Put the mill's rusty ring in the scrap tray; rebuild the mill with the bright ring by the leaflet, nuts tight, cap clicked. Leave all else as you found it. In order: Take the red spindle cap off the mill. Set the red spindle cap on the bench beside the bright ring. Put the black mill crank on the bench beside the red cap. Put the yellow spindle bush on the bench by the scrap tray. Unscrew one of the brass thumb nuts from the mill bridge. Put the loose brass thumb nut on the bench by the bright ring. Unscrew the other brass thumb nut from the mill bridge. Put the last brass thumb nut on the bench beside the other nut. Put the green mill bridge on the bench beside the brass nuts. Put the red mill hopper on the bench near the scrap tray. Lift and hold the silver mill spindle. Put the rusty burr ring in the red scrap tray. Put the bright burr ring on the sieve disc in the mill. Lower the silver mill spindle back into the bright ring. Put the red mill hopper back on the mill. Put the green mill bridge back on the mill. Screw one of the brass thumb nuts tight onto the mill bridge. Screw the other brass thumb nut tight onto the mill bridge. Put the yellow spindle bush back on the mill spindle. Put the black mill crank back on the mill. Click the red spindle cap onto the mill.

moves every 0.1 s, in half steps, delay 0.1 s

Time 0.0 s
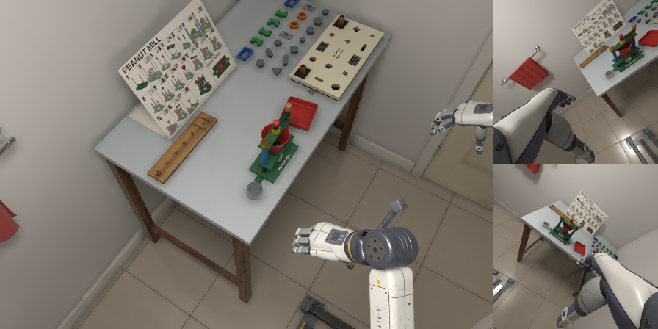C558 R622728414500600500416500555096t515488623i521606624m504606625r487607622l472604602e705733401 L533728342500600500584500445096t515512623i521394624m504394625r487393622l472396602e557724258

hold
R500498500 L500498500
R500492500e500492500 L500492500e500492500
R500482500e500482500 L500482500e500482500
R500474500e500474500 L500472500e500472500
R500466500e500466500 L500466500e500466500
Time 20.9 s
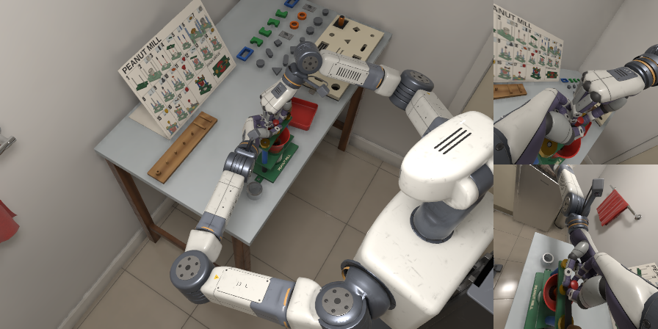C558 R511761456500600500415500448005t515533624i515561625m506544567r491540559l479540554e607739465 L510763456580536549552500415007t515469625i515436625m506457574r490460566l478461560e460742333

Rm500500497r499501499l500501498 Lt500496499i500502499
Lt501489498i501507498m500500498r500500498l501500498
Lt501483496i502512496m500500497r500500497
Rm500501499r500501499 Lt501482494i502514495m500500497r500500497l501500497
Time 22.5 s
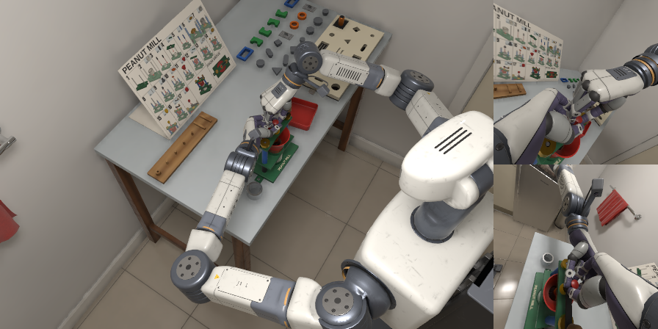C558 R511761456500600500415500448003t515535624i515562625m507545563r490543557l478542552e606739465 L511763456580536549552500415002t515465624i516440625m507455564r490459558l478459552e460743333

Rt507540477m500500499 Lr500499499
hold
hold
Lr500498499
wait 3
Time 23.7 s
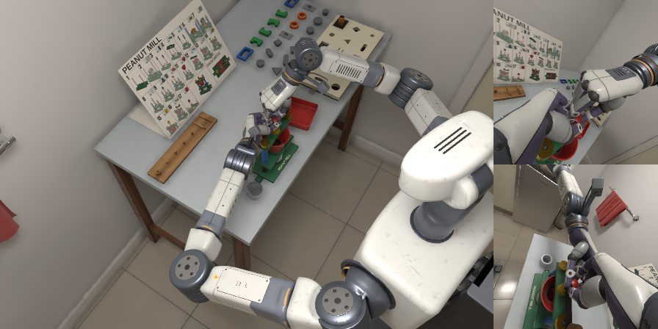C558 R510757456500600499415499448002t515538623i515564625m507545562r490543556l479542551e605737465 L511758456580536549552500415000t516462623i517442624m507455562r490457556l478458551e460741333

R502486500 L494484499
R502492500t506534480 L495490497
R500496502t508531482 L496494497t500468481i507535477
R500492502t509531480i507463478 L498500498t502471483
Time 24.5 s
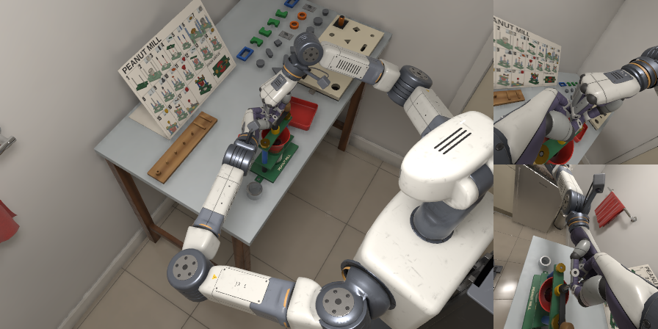C558 R510753456500600499414500448000t514543621i516555623m507545563r490543557l478541551e604735466 L510753456579536549553500415000t519456621i517444624m507455562r490457556l478458551e459739333

Rt500504501i500497501 Lt498498500i499500500m500500509r500502508l501501506
R500500500500500500500i501494500 L500500500500500500500t500482492i503517492m500500502r500500501l500500501
Rt501506499i501492499 Lt503468481i507531481m500500497r500499498l500500498
Ri502490499 Lt504463475i506536475m500500497r500500497
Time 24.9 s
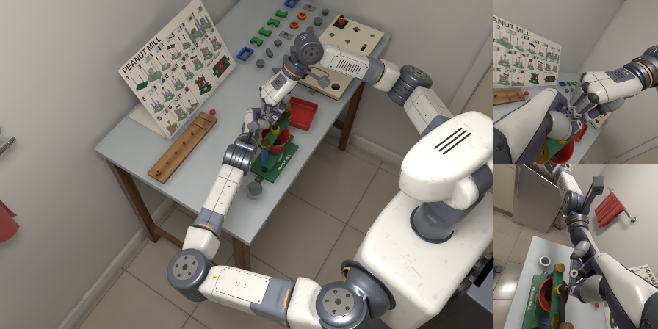C558 R511753457500600500414500448000t514538626i515560627m507544574r490540566l478539560e604735466 L510753456579536549553500415000t518457623i518445624m507457573r490460564l479461558e459739333

Rt502520493i504480493m500500499r500500499l501501499 Li505534476m500500497r500500497l501499498
Rt504537482i508464481m500500497r500500497l501500497 Lt505465476i507532477m500500497r500500497l501499498
Rt506551468i510453467m500500497l501500497 Lt504466476i507531478l501499498
Rt505549469i509458470m500500497r500500497l501500497 Lt498506501i499491503m499500506r500500506l500501505
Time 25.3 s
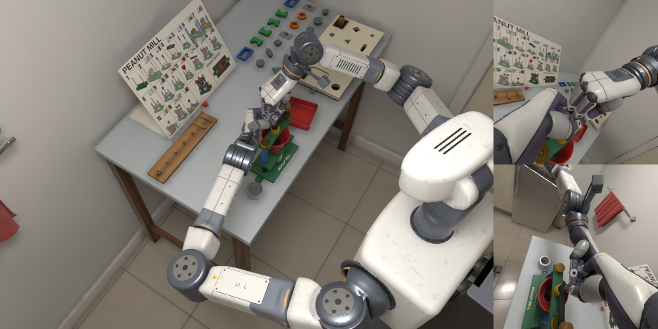C558 R510753457500600500414500449000t517539626i517554625m507544573r490540565l479539558e604735466 L510753456579536549553500415000t517456622i517447623m507456568r490459560l479460555e459740333

Rt505547470i510460472m500500497r500500497l501500497 Lt499500499i500495501m500500505r500500505l500501504
Rm500500497r500500497 Lt501482491i503512494m500500502r500500501l500500501
Rt505540474i509464475m500500497r500500497l500500498 Lt504465479i507529481m500500497r500500497l500500497
Rt504532481i507470482m500500497r500500497l500500498 Lt505461475i507533477l501500498
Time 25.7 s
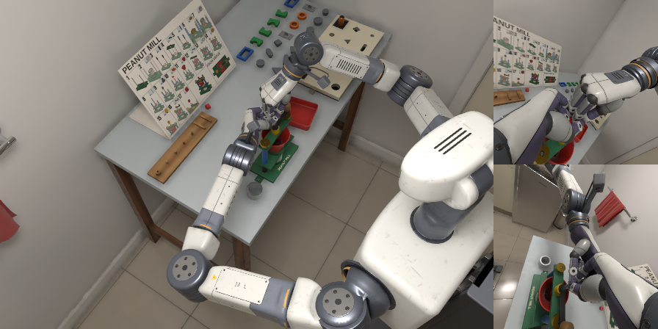C558 R511753457500600500414500449000t516544624i517552625m507544569r490540561l479539555e604735466 L509753456579536549553500415000t517459622i518445623m507457572r490459564l479460558e459739332

Rt502527485i505475487m500500497l500501498 Lt504463476i506532478m500500497r500500497l501499498
Rt505540472i509463473m500500497r500501497l500501498 Lt505463476i507531479m500500497r500500497l501499498
Rt505541471i510463472m500500497 Lm500500497l500500498
Ri509464473r499501499l500501499 Lt505464476i507530479m500500497r500499497l500500498
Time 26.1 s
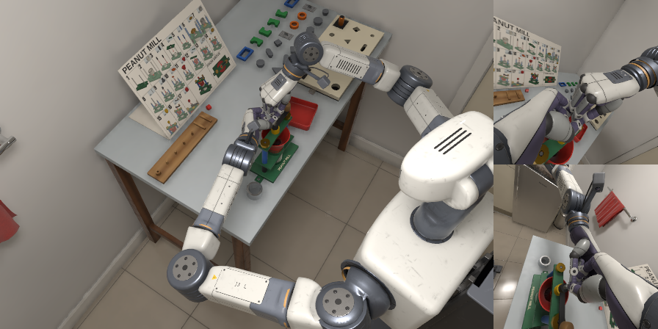C558 R510753457500600500414500449000t517543624i517552624m507544565r491540557l479540552e604735466 L510753456579536549553500415000t517458622i517447622m506457568r490459560l479460554e459740333

Rt504539472i509466474m500501498r499501499l500501499 Lm500500497l500500498
Rt503532479i507472482m500501497r500501498l500501498 Ll500499498
Rt497493500i499509503m500500499r500500499l500500499 Lt505465476m500499498r499499499
Ri499508504m499498512r500499511l501498509 Li507529480r499499499l500499499
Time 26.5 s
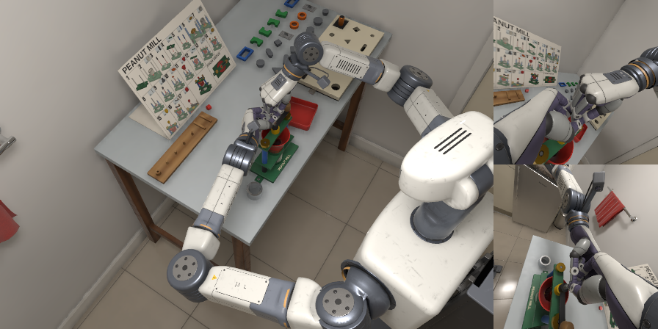C558 R511753457500600500414500449000t518543623i517552623m507545562r490541556l478541550e604735466 L510752456579536549553500415000t517457621i517447622m507456564r491459557l479459552e459740332

Rr500499511 Lm500499499r499499499
Ri501499501 Lt504472481i506524484m500499498r500499498l500499499
Rt499499500m500501503l500500502 Lt502479487i504518490m500499497r500499498l500499498
Ri501496499 Lt501487492i503510495r500499498
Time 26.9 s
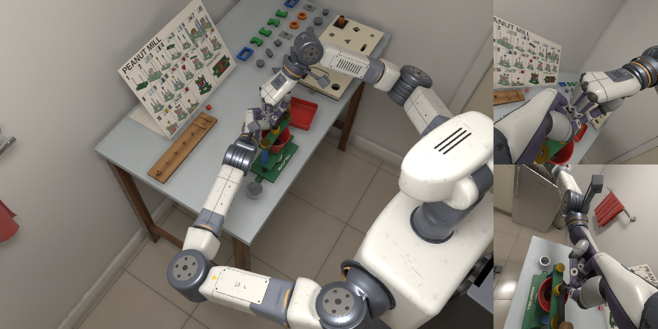C558 R510753457500600500414500449002t516536623i515561628m506543573r490540566l479539559e604735466 L510753456579536549553500415000t517456620i517447621m507455562r490458556l478458551e459740332

Rt499498500i501492498 Lt500495496i501502500m500499498r500499498l500499498
Rt502517493i505475489m500500498r500500498l500500499 Lt499503500i499494503m500499498r500499498
Rt504533483i509461477m500500497r500500497l500500497 Lt498507502i497489505m500500501r500499500l500500501
Rt506539477i511459470m500500497r500500497l501500497 Lt499495498i500501500m500502504r500501503l501502503
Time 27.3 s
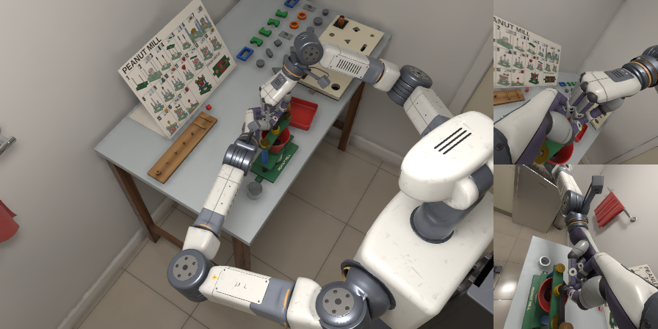C558 R510753456500600500414500448000t516536623i516554626m506544574r490540565l479539559e604735466 L510753456579536549553500415000t518459620i518446623m507454559r490456553l478457548e459740333

Rt505534479i509465474m500500497r500500497l501501497 Lt501474487i505523487m500502506r500501504l501502504
Rt504525486i507472482m500500497r500500497l501501497 Lt504461476i508537474m500501503l501501502
Rt502517491i505478488m500500497r500500497 Lt503462477i508532479
Rt500509495i503486493m500500497r500500497l500500498 Lt503462478i507529481m500499499r500499499l500500499
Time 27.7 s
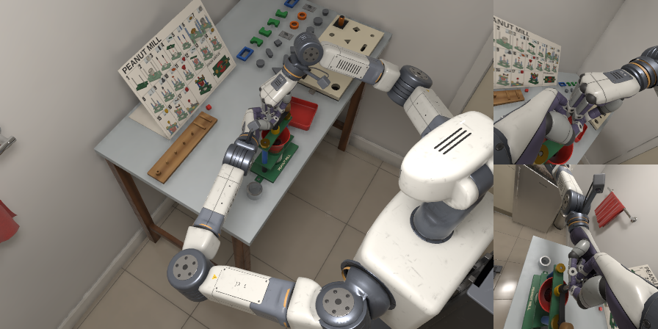C558 R510753456500600500414500448000t517542621i517550624m506544570r490540561l479540555e604735466 L510753456579536549553500415000t519459620i517446622m507456564r490458557l478459552e459740333

Rt501515491i505480489m500500497r500501497l500500498
Rt504529481i509468476m500500497l500500498 Li508530480
Rt504530479i510467474m500500497r499501498l500501498 Lm500500499
Ri509469476m500500497r499501498 Ll500499500
